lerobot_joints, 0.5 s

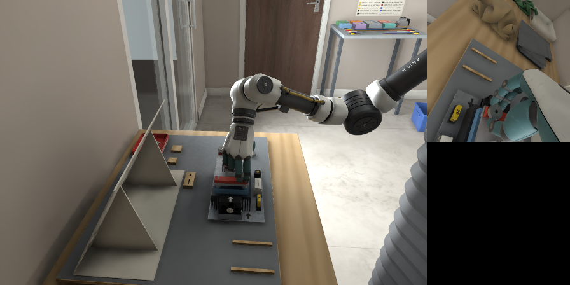R joints 28 20 86 52 -96 -56, 516 -266 953, -1 0 -100, 45 89 0, 18, tips 15 28 124, 24 62 125, 6 62 125, -10 40 66, -21 39 59. Torso joints 453. Base. Camera 728 378 1466, -17 -84 -52, -98 21 -2
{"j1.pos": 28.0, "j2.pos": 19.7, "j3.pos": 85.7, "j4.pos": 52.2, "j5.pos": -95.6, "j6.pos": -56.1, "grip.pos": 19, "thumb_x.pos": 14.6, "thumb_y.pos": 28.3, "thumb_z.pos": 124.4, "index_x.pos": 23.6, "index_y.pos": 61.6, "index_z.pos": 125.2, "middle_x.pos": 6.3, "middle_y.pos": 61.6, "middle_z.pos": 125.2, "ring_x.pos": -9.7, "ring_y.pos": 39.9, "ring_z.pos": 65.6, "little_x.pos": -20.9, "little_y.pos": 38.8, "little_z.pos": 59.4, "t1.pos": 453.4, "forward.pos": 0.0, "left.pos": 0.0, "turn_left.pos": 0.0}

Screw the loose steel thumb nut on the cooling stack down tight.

{"j1.pos": 15.7, "j2.pos": 7.3, "j3.pos": 101.7, "j4.pos": 8.1, "j5.pos": -80.6, "j6.pos": -0.6, "grip.pos": 1, "thumb_x.pos": 16.1, "thumb_y.pos": 43.3, "thumb_z.pos": 119.9, "index_x.pos": 22.5, "index_y.pos": 56.1, "index_z.pos": 123.6, "middle_x.pos": 6.4, "middle_y.pos": 57.0, "middle_z.pos": 122.3, "ring_x.pos": -9.7, "ring_y.pos": 40.2, "ring_z.pos": 60.5, "little_x.pos": -20.1, "little_y.pos": 39.7, "little_z.pos": 54.6, "t1.pos": 453.4, "forward.pos": 0.0, "left.pos": -0.1, "turn_left.pos": 0.0}
